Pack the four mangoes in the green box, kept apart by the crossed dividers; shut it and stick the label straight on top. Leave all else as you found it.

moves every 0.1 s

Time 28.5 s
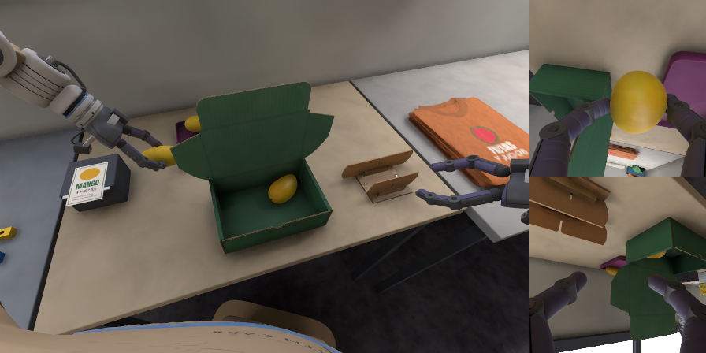C553 R580588313440562551435500424064t500460646i500540647e639518229 L441600333555583498470522593049t500553648i500488644e375538289 E513552

L484494454494498504500
L499493452494498504500
L516493454494498504500
L531493460495497503500
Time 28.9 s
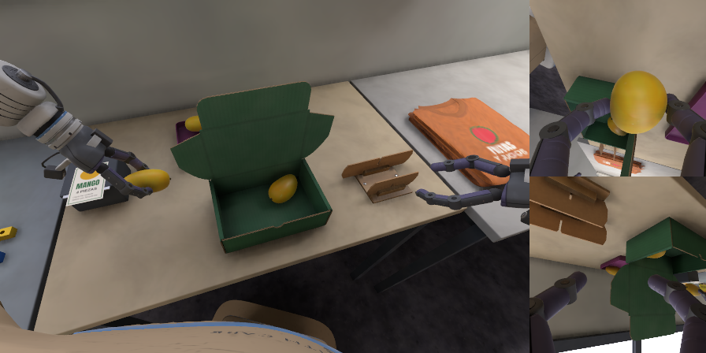C553 R580588313440562551435500424064t500460646i500540647e639518229 L442597314550586494465527590049t500553648i500488644e369537280 E513552

L542495470497494503500
L549497479499491503500e519495531
L551498492503488502500e528493539
L552499502506486502500
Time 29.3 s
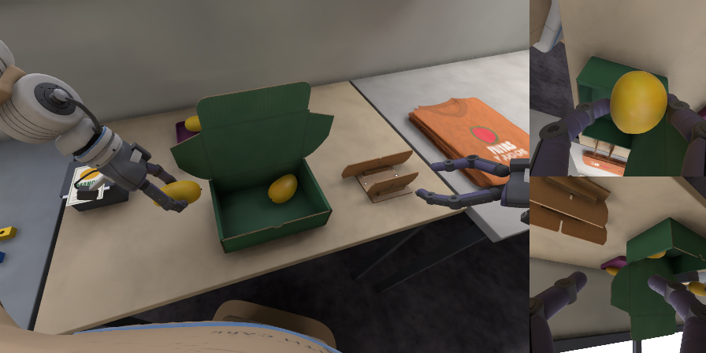C553 R580588313440562551435500424064t500460646i500540647e639518229 L460597308547588501453524585049t500553648i500488644e376535291 E513552

L551501509507484502500
L551501513507483502500
L548501513507485501500e568480538
L543501511507486501500e568471527
